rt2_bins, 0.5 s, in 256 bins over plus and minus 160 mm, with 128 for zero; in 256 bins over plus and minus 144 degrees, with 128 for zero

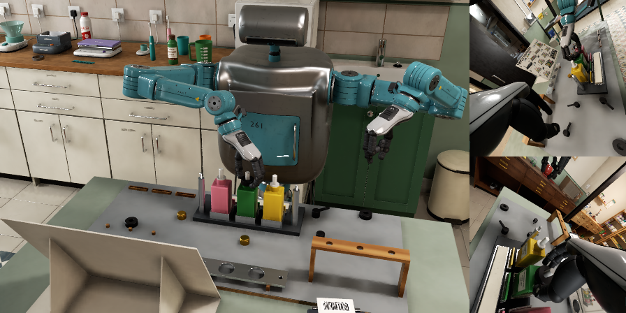R 484 -1 155, -1 -3 -100, 57 82 -3, 42, tips 15 18 124, 24 76 125, 6 75 125. L 465 330 254, 0 0 -100, -71 71 0, 11, tips 15 -28 124, 15 -65 126, 6 -43 74. Base. Camera 1622 247 834, -86 -21 -46, -24 97 0

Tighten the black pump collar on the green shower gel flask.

0 129 128 128 128 128 174 144 128 128 128 128 128 128 128 128 128 128 128 128 128 128 128 227 128 128 128 128 128 128 128 128 128 128 128 128
